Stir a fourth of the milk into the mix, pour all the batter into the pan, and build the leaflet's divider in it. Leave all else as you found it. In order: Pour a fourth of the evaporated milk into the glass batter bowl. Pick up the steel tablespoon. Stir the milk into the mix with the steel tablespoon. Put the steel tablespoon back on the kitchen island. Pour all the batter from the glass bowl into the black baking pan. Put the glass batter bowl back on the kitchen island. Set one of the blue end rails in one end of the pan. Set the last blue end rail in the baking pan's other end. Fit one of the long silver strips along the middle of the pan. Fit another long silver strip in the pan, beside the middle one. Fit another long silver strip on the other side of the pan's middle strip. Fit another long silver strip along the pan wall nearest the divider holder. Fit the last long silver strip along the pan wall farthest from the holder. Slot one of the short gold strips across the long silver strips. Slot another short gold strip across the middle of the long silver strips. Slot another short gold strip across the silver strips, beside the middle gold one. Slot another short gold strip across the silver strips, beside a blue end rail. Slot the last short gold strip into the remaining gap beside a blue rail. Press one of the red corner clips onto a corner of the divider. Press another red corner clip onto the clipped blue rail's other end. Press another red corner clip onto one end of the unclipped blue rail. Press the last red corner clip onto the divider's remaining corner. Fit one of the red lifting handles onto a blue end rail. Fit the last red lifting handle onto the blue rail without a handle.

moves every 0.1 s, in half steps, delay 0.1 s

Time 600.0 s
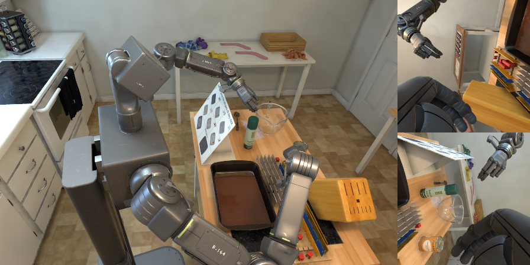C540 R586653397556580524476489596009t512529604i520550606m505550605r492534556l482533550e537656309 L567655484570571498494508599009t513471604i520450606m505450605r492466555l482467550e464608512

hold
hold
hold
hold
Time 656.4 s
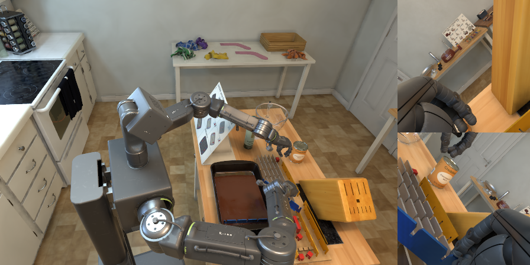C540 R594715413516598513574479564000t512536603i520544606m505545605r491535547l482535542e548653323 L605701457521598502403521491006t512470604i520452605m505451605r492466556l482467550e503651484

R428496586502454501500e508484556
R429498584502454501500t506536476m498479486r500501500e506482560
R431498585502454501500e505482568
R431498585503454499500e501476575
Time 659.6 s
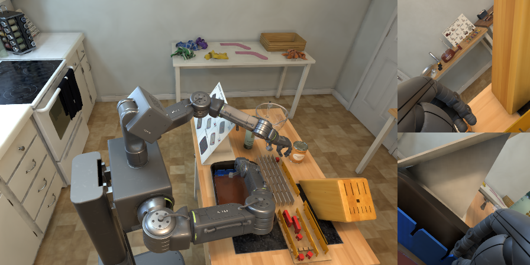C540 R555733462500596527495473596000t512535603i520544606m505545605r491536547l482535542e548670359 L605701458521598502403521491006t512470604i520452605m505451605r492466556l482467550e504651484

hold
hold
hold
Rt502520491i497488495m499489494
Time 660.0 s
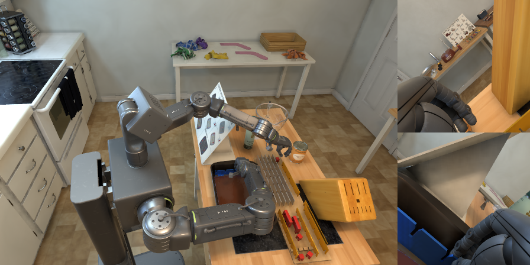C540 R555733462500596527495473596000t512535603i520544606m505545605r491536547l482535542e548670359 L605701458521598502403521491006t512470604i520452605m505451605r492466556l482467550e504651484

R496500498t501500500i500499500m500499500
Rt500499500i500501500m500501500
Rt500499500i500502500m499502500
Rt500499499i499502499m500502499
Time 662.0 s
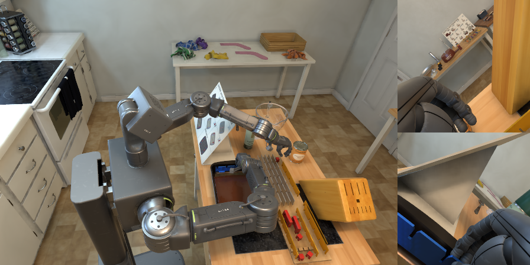C540 R555722461500596527496473596000t513533603i520545604m505546604r492535548l482534543e549662357 L605701458521598502403521491006t512470604i520452605m505451605r492466556l482467550e503651484

R538456396497540503500t500501500i500499500m500499500r500500502e499420419
R541474385497544503500t500501500r500499502l500499502 L501504494501500503500
R543484381497546503500t500497501i500504501m500502502r500499506l501498506 L512538483500500515500
R545488380497548503500t500497501m500503501l500499505 L523576473498500528500
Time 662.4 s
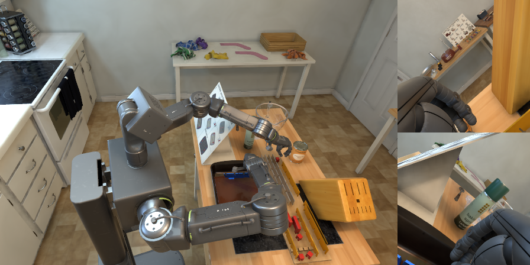C540 R561712446504597525516475595000t513533603i520545605m505546604r492535550l482534545e550647344 L604701458520598502403521491006t512470604i520452605m505451605r492466556l482467550e504651484

R547490381497548503500l500499504 L527600468497500531500
R549490382497548503500e482512398 L524604471498500528500
R547488381497546503500e476504406 L513596480498500519500
R544486382497546503500e472498415 L503582488
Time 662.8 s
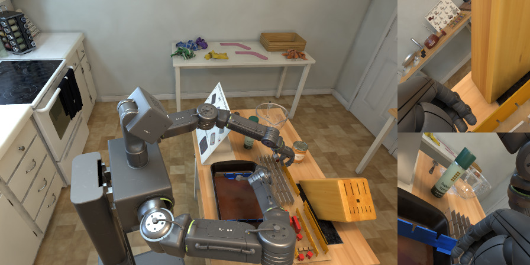C540 R570710426509597522543477587006t513530604i520548606m505549605r492534555l482533550e548651324 L609716453504600501400504491006t512470604i520452605m505451605r492466556l482467550e511661471

R544486382495546502500 L497554497
R545488384495548502500
R547488385495548502500
R548488383495548502500 L496500500
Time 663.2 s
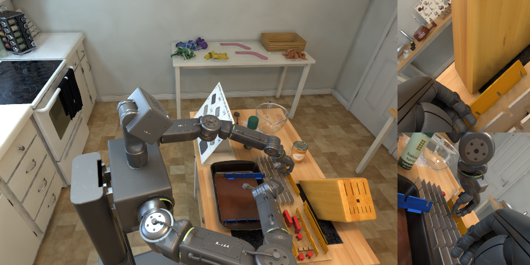C540 R578708405513598517565479573006t513530604i520549606m505549605r492534555l482533550e543651309 L610727452499600500400499491006t512470604i520452605m505451605r492466556l482467550e514669464

R548488383495548502500e465502441
R546488383495548502500e465498447
R546488383495548502500e465496451
R543488390497544503500
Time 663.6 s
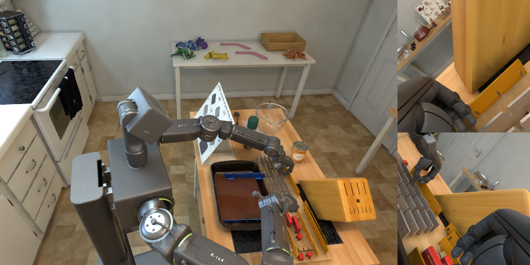C540 R587706385516598511583481552006t513530604i520549606m505549605r492534555l482533550e536652298 L610728452500600500400500491006t512470604i520452605m505451605r492466556l482467550e514669464

R531492422497532503500
hold
hold
hold
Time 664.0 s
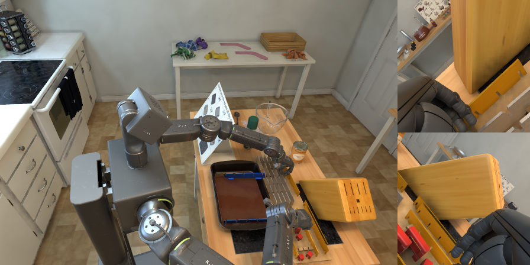C540 R593705370516599507592483535006t513530604i520549606m505549605r492534555l482533550e532652292 L610727452500600500400500491006t512470604i520452605m505451605r492466556l482467550e514669464

hold
hold
hold
hold
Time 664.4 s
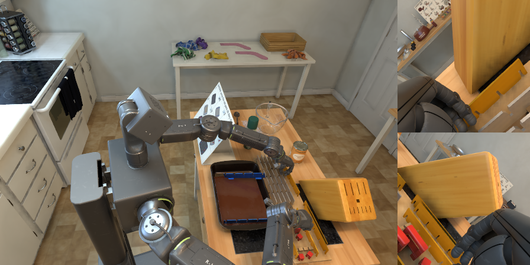C540 R593705370516599506593483534006t513530604i520549606m505549605r492534555l482533550e532652292 L610728452500600500400500491006t512470604i520452605m505451605r492466556l482467550e514669464

L493496501
hold
hold
hold
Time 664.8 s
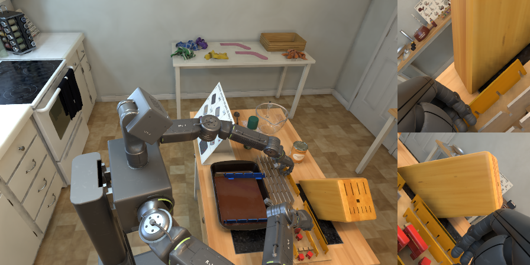C540 R593705370516599506593483534006t513530604i520549606m505549605r492534555l482533550e532652292 L610727452500600500400500491006t512470604i520452605m505451605r492466556l482467550e514668465

hold
R480502544498486495500t500497500i500503500m500503500 L495462502
R461504588496470489500t500495500i500505500m500504500 L491428505500500496500
R446506620493458486500t500496500e545494562 L485402513501500487500e481436553
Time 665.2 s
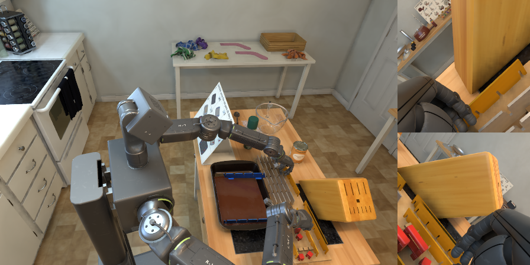C540 R593705371516599506592483536007t513530604i520549606m505549605r492534555l482533550e532652292 L609726452500600500400500491006t512470604i520452605m505451605r492466556l482467550e513668465

R442508629494454484500e547492572 L474398523501500478500
R440508629494454484500 L466400531502500472500
R440510629494454484500 L464408532501500470500
R441508627495454487500 L473436521501500478500
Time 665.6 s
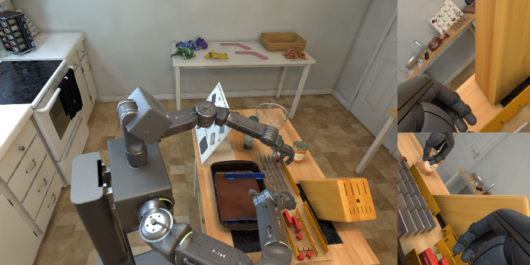C540 R584706392523597507578477558015t512526604i520553606m505553605r492534555l482533550e540651303 L607709455511599502401511491006t512470604i520452605m505451605r492466556l482467550e508656477

R443510628495454487500e539500594 L484466510
R443508626496454485500e533498598 L493488501500500496500
R443510626496454485500e528500603
R443508626496454485500e522502607
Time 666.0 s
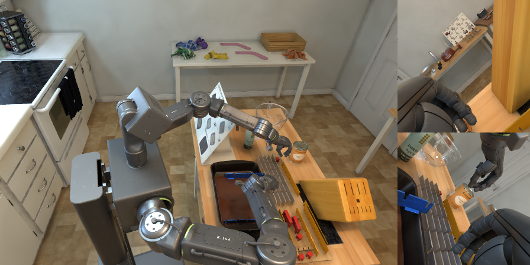C540 R575708415529595510557474578015t512526604i520553606m505553605r492534555l482533550e547651319 L604701458520598502403520491006t512470604i520452605m505451605r492466556l482467550e504651484

R443508628496454485500e516498610
R441508627494454484500e510500610
R446512620494456484500e504504609
R464532594496464489500e501520586
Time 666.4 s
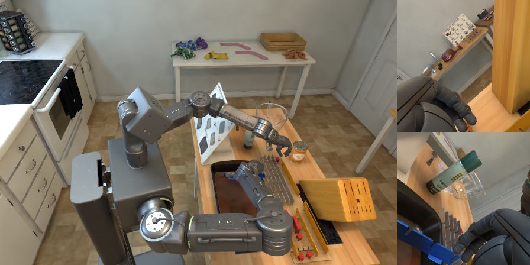C540 R565710437534593515532474591015t512526604i520553606m505553605r492534555l482533550e550650338 L604701458521598502403521491006t512470604i520452605m505451605r492466556l482467550e503651485

R485550561499476493500e501532557
R498544528500486496500e501536531
Re501524512
R500506500
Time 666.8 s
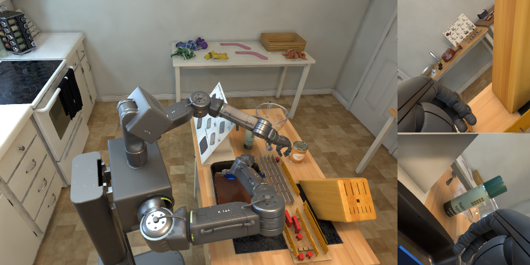C540 R561717450535592519514475596015t512526604i520553606m505553605r492534555l482533550e550654350 L604701458521598502403521491006t512470604i520452605m505451605r492466556l482467550e503651485

R499500497
hold
hold
hold
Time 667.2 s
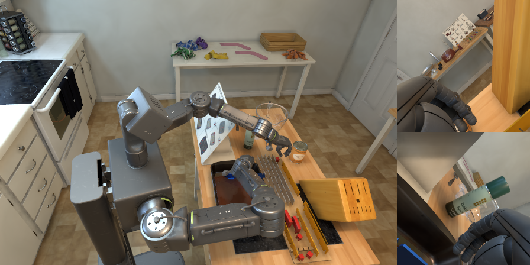C540 R561717450536591519513474596015t512526604i520553606m505553605r492534555l482533550e550655350 L604701458521598502403521491006t512470604i520452605m505451605r492466556l482467550e503651485

L498500499
R499498497 L499500497
R499498497
hold
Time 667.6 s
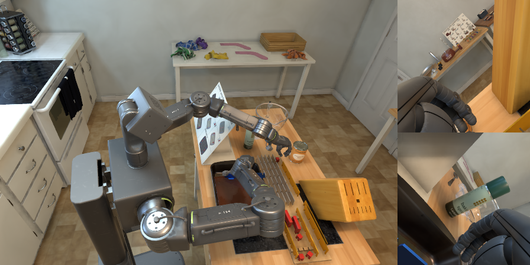C540 R562718450536591519513474596015t512526604i520553606m505553605r492534555l482533550e550655350 L604701458521598502403521491006t512470604i520452605m505451605r492466556l482467550e503651484

hold
R502514495507500499500
R505526489512500499500
R506536487513500499500
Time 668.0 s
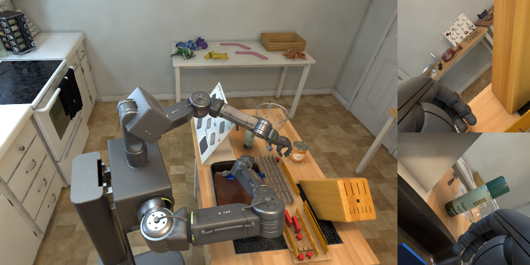C540 R562718450536591520513474596015t512526604i520553606m505553605r492534555l482533550e550656349 L604701458521598502403521491006t512470604i520452605m505451605r492466556l482467550e503651484

R506534487513500499500
R505530494
R506524496
R503516499
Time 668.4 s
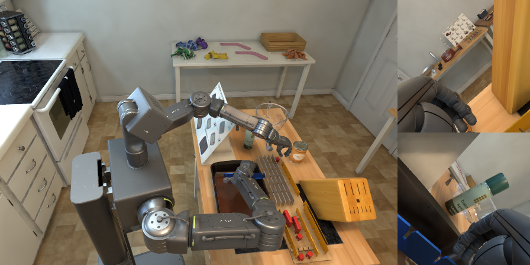C540 R563724448536589527513467593015t512526604i520553606m505553605r492534555l482533550e551666345 L605701458521598502403521491006t512470604i520452605m505451605r492466556l482467550e503651484

hold
hold
hold
hold
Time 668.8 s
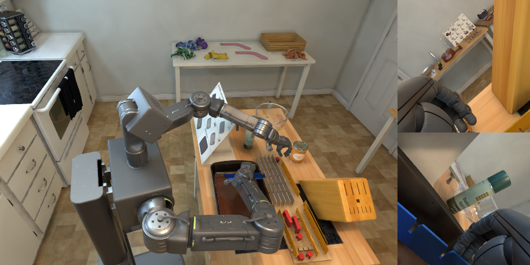C540 R564726449536589527513466593015t512526604i520553606m505553605r492534555l482533550e551668344 L604701458521598502403521491006t512470604i520452605m505451605r492466556l482467550e503651484

hold
hold
R496498500
hold
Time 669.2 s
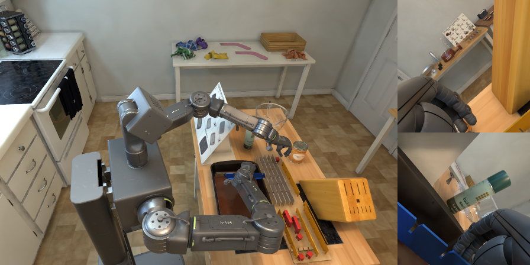C540 R564726448536589527513466593015t512526604i520553606m505553605r492534555l482533550e551668344 L604701458521598502403521491006t512470604i520452605m505451605r492466556l482467550e503651484

hold
hold
Rt500503500i500496500m500498500
Rt500505500i500494500m500495500
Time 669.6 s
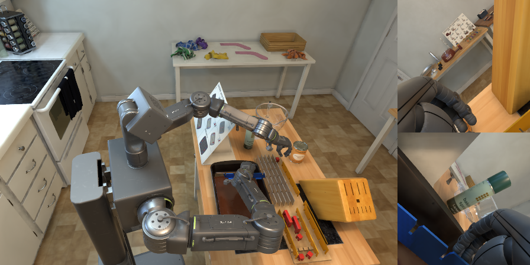C540 R564726449536589527513466593015t512526604i520553606m505553605r492534555l482533550e551668344 L604701458521598502403521491006t512470604i520452605m505451605r492466556l482467550e503651484

Rt500505500i500494500
Rt500505500i500493499m500495500
Rt500504500i500493499m500495500
Rt500504500m500495500
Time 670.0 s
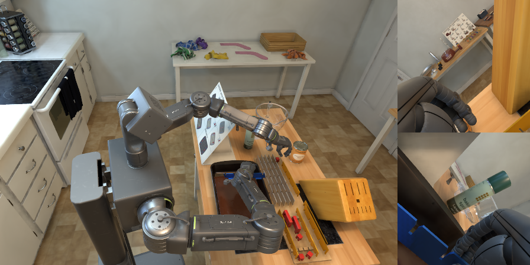C540 R564726449536589527513466593004t513531604i520547606m505548605r492534555l482533550e551668344 L604701458521598502403521491006t512470604i520452605m505451605r492466556l482467550e503651484

Rt500500499i500499500m500495500
Rt502516494i498493497m499494497r500500499l500500499
Rt504531484i496486493m499488492r500500497l501500498
Rt507540473i495481489m498483487
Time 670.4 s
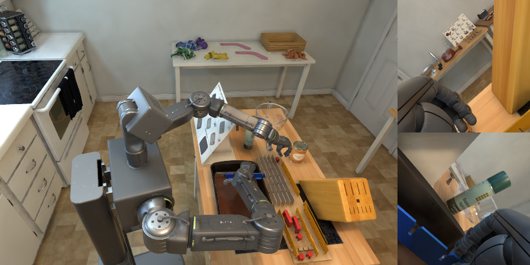C540 R563726449536589527513466593000t513532604i520544605m505544606r492534555l482533550e551668344 L604701458521598502403521491006t512470604i520452605m505451605r492466556l482467550e503651484

Rt507538474l501501498
Ri494480488m500482487r500500498l501500498
Rt506536475i494479488r500500498
R495492498499498502500r500500498l500500498
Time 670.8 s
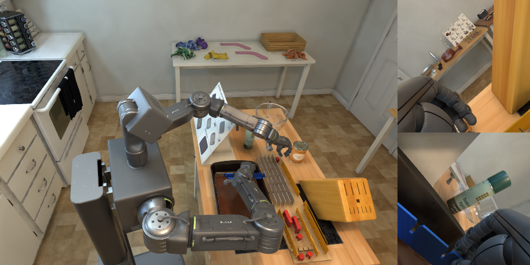C540 R564726449536589527513466593000t513535603i520544605m505544605r492534552l483533547e551668344 L605701458521598502403521491006t512470604i520452605m505451605r492466556l482467550e503651484

R488478497501496503500
R476470496500490509500r500500498l500500498e502460495
R462474496500480520500e501448498 Le503506497
R460486506498472528500e499436517
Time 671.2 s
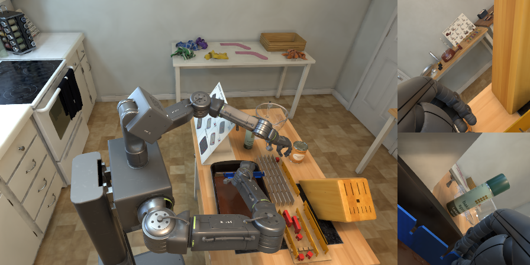C540 R562723448534590528512466593000t513535603i520544605m505544605r492534550l482533545e551666344 L605701458521598502403521491006t512470604i520452605m505451605r492466556l482467550e503651484

R466496526499468532500r500501498l500501499 Le505498494
R478502549499470532500 L498500499
R491506568499472532500
R497516565498478523500
